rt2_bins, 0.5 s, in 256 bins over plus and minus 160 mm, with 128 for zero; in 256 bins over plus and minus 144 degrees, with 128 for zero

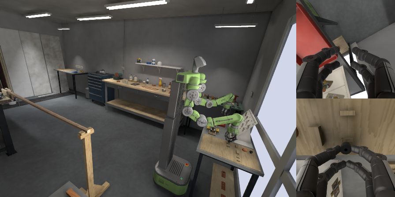R 496 -46 37, 0 14 -99, -100 -1 -1, 17, tips 18 -16 146, 18 18 147, -18 7 143, -18 -5 143. L 441 476 97, 0 0 -100, 54 84 -1, 26, tips 18 21 146, 18 -21 147, -18 -21 147, -18 21 147. Base. Camera 278 -1432 766, -44 84 -32, 87 49 8

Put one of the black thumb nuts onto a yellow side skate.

0 107 76 144 128 125 149 250 128 128 128 128 128 128 128 128 128 128 128 128 128 128 128 128 128 128 203 128 128 128 128 128 128 128 128 128 128 128 128 128 128 128
